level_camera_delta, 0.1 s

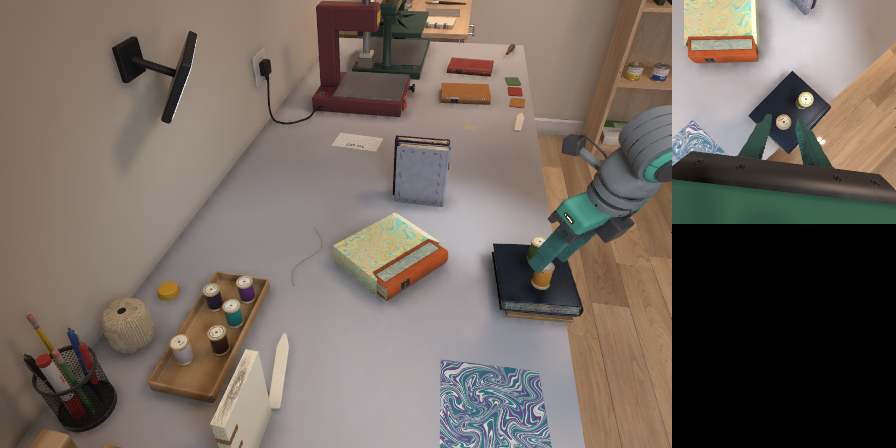R 337 557 596, -16 94 30, 89 0 45, 46. Camera 658, -2 62 78, 100 4 0

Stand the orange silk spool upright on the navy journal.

R504453492500500500500
